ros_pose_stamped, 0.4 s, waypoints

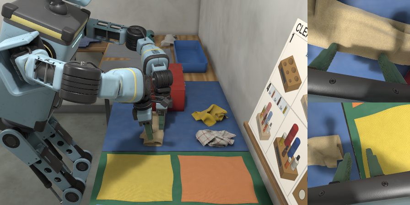R 455 -249 102, 18 -1 -98, 1 -100 1, 30. L 504 -53 34, -1 -1 -100, 6 100 -1, 85. Base. Camera 473 -1208 769, 0 87 -48, 100 0 0
right_pose: {position: {x: 0.4553, y: -0.2488, z: 0.1019}, orientation: {x: 0.996, y: 0.006, z: 0.092, w: 0.004}}
right_gripper: {position: 0.0303}
left_pose: {position: {x: 0.5036, y: -0.0525, z: 0.0337}, orientation: {x: -0.028, y: -1.000, z: 0.005, w: 0.006}}
left_gripper: {position: 0.0850}
base: {forward: 0.0000, left: 0.0000, turn_left: 0.000}

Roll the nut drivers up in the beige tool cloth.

right_pose: {position: {x: 0.4555, y: -0.2488, z: 0.1019}, orientation: {x: 0.996, y: 0.006, z: 0.092, w: 0.004}}
left_pose: {position: {x: 0.5016, y: -0.0519, z: 0.0376}, orientation: {x: -0.028, y: -1.000, z: 0.004, w: 0.006}}
left_gripper: {position: 0.0849}
base: {forward: 0.0001, left: 0.0001, turn_left: 0.000}
